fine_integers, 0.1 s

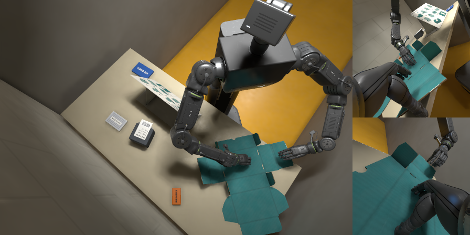R 385 -24 13, 1 3 -100, 4 100 3, 81, tips 13 -10 103, 18 89 104, 3 90 105, -10 90 102, -23 88 86. L 394 235 63, 1 -28 -96, -5 96 -28, 81, tips 13 10 103, 18 -87 105, 3 -88 106, -10 -87 103, -24 -86 87. Base. Camera 524 -354 1264, -35 0 -94, 15 99 -6
38504,-2383,1295,609,31270,499,8060,1286,-981,10252,1775,8913,10422,337,8952,10544,-1044,9018,10184,-2348,8813,8557,39428,23491,6281,-751,31055,-4418,8060,1282,1019,10336,1752,-8680,10499,331,-8817,10557,-1038,-8675,10285,-2411,-8560,8664,0,0,0

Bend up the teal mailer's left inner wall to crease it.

38420,-2479,-128,647,31382,66,8060,1390,-639,10327,1772,8939,10435,39,9452,10643,-1037,8960,10173,-2341,8823,8573,39576,23506,6175,-757,31072,-4431,8060,1268,1017,10371,1775,-8923,10401,321,-8918,10562,-1026,-9036,10181,-2382,-8717,8562,-5,-8,-5
